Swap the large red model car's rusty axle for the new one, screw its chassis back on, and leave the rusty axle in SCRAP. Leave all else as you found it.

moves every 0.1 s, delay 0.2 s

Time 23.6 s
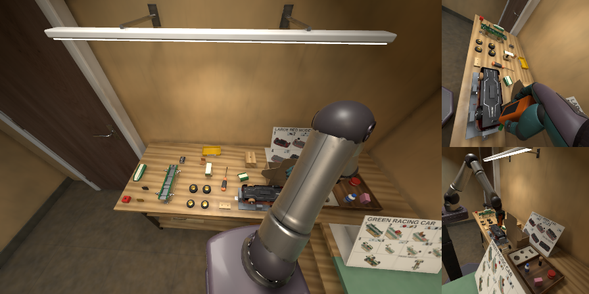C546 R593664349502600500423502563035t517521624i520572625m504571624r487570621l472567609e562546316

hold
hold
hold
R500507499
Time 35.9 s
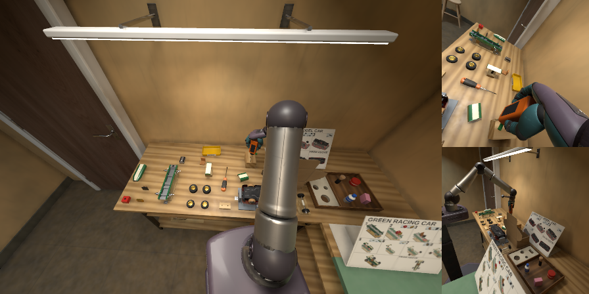C546 R549661405503600499409503541036t517521624i520572625m503572625r487570621l472567609e542557334

R509508535
R505504520
hold
hold
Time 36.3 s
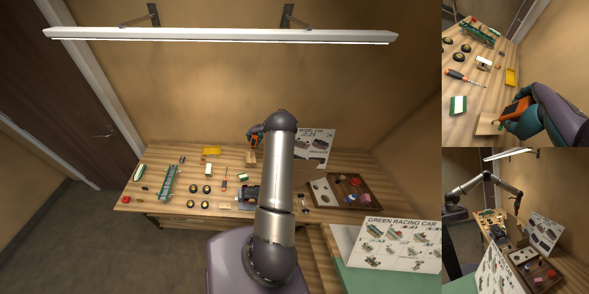C546 R554665424503600499409503541036t517521624i520572625m503572625r487570621l472567609e546572344

hold
R500498499501500500500
hold
hold
hold
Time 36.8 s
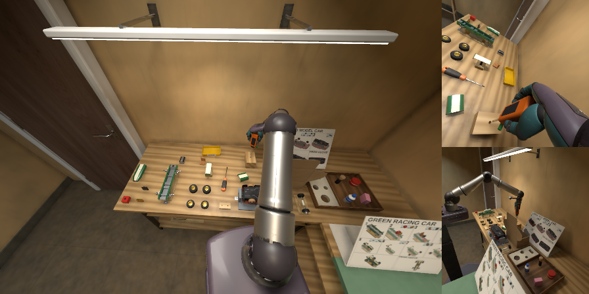C546 R554666425503600499409503541036t517521624i520572625m503572625r487570621l472567609e547574346

R501508499
R501517498
R502521498
R501520499
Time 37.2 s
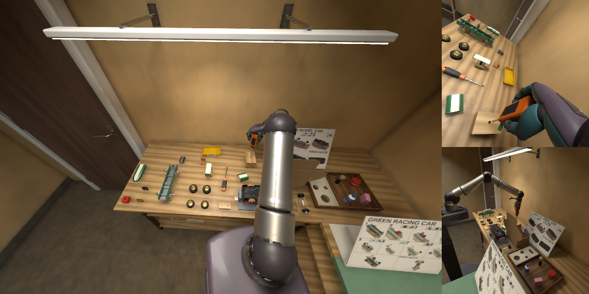C546 R554667425503600500409502541036t517521624i520572625m503572625r487570621l472567609e547574346

R500525499
R500534499
R500539499e507524509
R500536499
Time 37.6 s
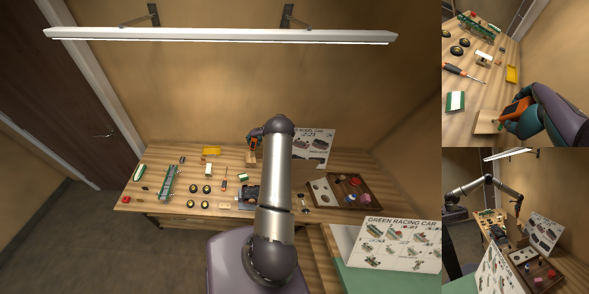C546 R555675425503600500409502541036t517521624i520572625m503572625r487570621l472567609e548579348

R500524498
hold
hold
hold
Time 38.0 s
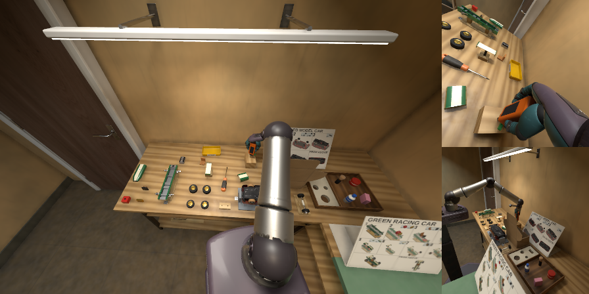C546 R555687425503600500409503541036t517521624i520572625m503572625r487570621l472567609e549586350

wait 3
R499498499
hold
hold
R499499499t500518496i500489498m500495499r500498500
Rt500499500i500499500m500499500r500499500
Rt500498500i500502500m500502500r500502500l500502500
R500499499t500496500i500504500m500504500r500505500l500505500
Rt499491500i500511500m500511500r500511500l500516500
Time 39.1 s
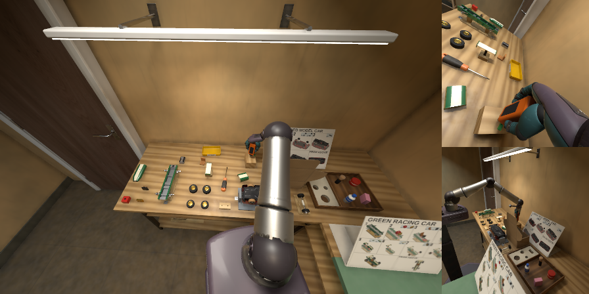C546 R554687425503600500409503541037t517520625i520573626m503572625r487571622l472567609e549586350

Rt498484499i500516499m500515500r500516500l499521500
Rt498488500i501511500m501511500l500517499
Rt499495500i501504500r500507500
Rt499500500
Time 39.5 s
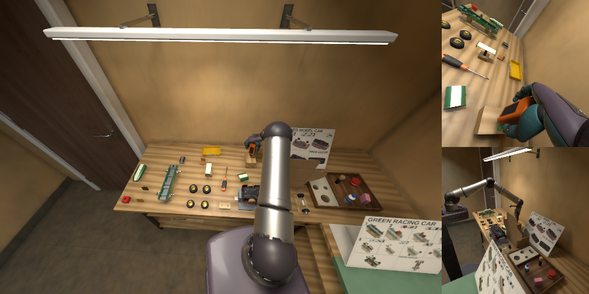C546 R554687425503600500409502541056t517511625i520583626m503582625r487581622l472582610e549586350

Ri500499500
R500492499t500501500
R500480499t500501500
R500464499
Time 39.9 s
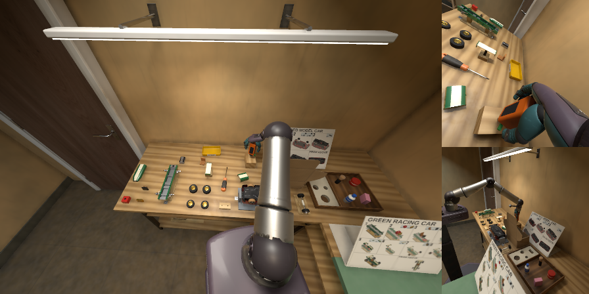C546 R554687425503600500409502541067t515505624i521587626m504587625r487588622l473587610e549586350

R499450498
R500448498
R500454499
R500469499
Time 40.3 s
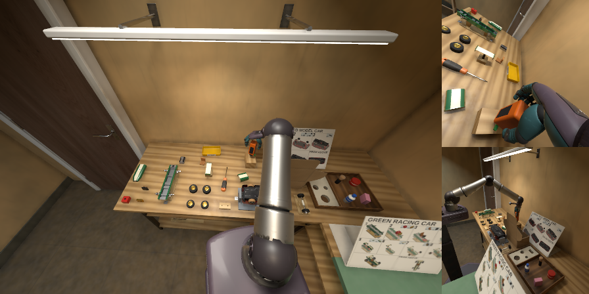C546 R554678425503600500409502541066t515506624i521587626m504587625r487588622l473587610e548581348

R500483499
hold
hold
hold
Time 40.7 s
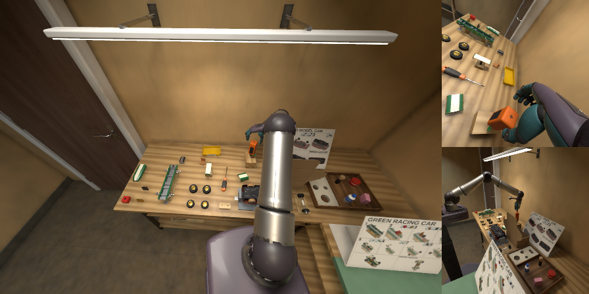C546 R554666425503600500409502541066t515506624i521587626m504587625r487588622l473587610e546574346

hold
Rt500498500i500503500m500495499r500499500
Rt500492500i498509500m500478490r500484496l500495501
Rt500486500i496513500m501464472r501460478l504470496
Rt500484499i495514499m502463459r502457459l507452474
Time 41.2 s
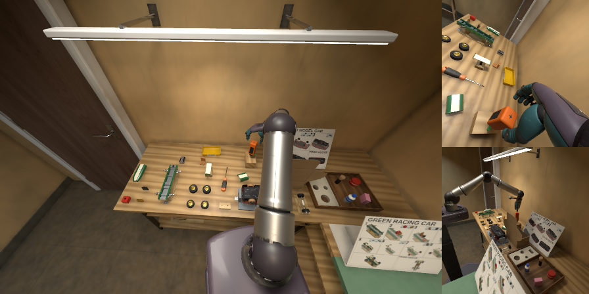C546 R554665425503600500409502541066t515505624i521589626m504584625r487587622l473587610e546574346

Rt500489498i498509498m500478462r503470450l505461455
Ri498506498m501491476l502484454
Ri498503499l500499476
Rm500500496r500500496l500501492
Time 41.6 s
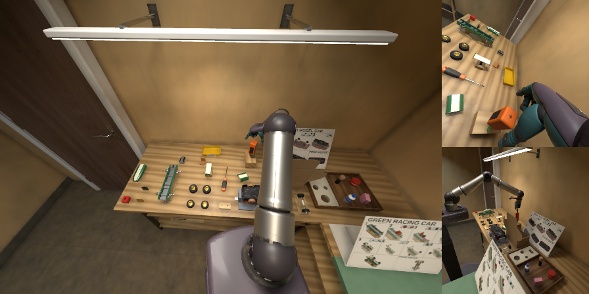C546 R554665425503600500409502541069t515489623i517603625m505544581r490540575l479537577e546574346

Rm500500498l501500498
R499499493500502500500t500515501i499489501l500501497e502494496
R499499482500506500500t500518498
R499500467500512500500t500516496i500487500
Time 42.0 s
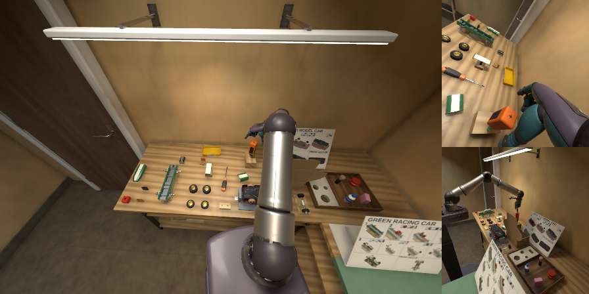C546 R554665425503600500409502541071t515488623i515605624m506544575r490540567l479538562e546574346

R498499453500518500500t500512489i500488490
R498500444500521500500t501511485i501487485
R498500440500523501500t501512487i501488484
R498501439500523501500t500507492i501490490
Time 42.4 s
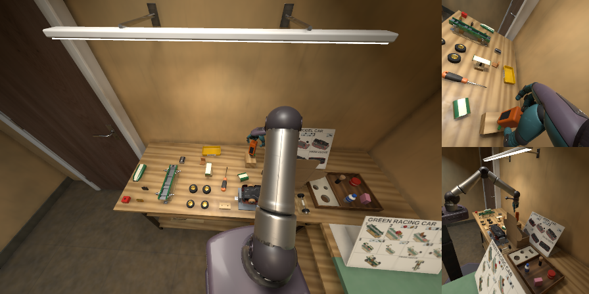C546 R554665414503600500416502554040t515510617i515585621m506544575r490540566l478539560e545565340

R499501439500523501500i501496496e497463461
R500502439500523500500t500504499i500496499e499467462
R501504439500523500500t500502500i500499500m500500499r500500499e501471463
R504508439500523500500t501506499i501495499m500500497r500500497l501500498
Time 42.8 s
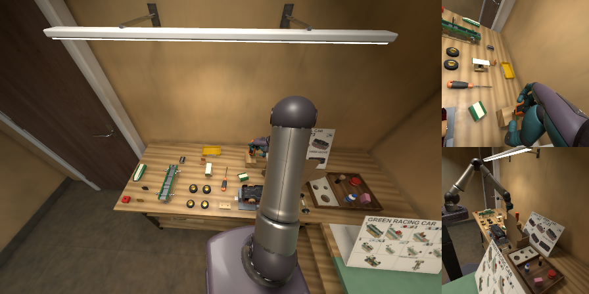C546 R553666395501600500433501574025t516519606i516575607m506544575r490540566l478539560e542550328

R507512440499523500500t500499500i500498500m500500499r500500499l501500500
R510517442499523500500t501504499i501494498m500500498r500500498l501500498
R512522445500523501500t500498500i500499500m500500502r500500501l500500501
R514529450500523501500t500503499i500496499m500500499r500501499l500500499
